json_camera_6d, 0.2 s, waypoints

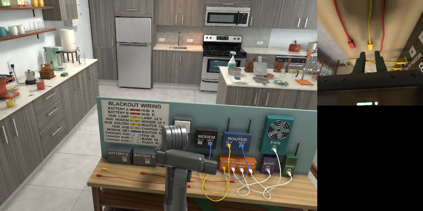R 174 404 1409, 48 83 28, 14 -39 91, 22. Base. Camera 983, 2 -92 -40
{"arm": {"position": [0.174, 0.404, 1.409], "rotation": [-0.865, 0.397, 0.307, 0.144, -0.390, 0.909], "gripper": 0.022}, "base": [0.000, 0.000, 0.000]}

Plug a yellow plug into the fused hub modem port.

{"arm": {"position": [0.178, 0.410, 1.411], "rotation": [-0.863, 0.395, 0.314, 0.153, -0.389, 0.908], "gripper": 0.022}, "base": [0.000, 0.000, 0.000]}
